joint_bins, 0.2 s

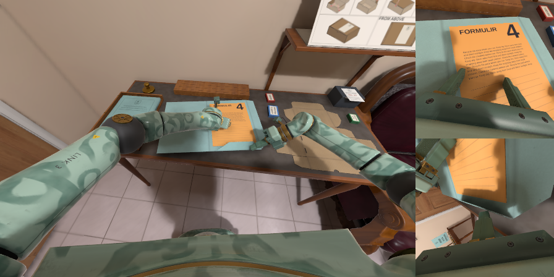R joints 41 51 -49 85 -95 78 -18, 465 -222 51, -2 74 -67, 8 -67 -74, 0. L joints 78 -6 -106 52 53 -43 -106, 635 -96 42, 61 -30 -74, -43 -90 0, 81. Torso joints 307. Base. Head -3 54. Camera 150 -4 573, 58 -3 -81, -5 -100 0

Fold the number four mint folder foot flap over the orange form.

130 123 126 119 128 129 122 0 128 128 128 128 128 128 128 188 128 128 128 128 128 128
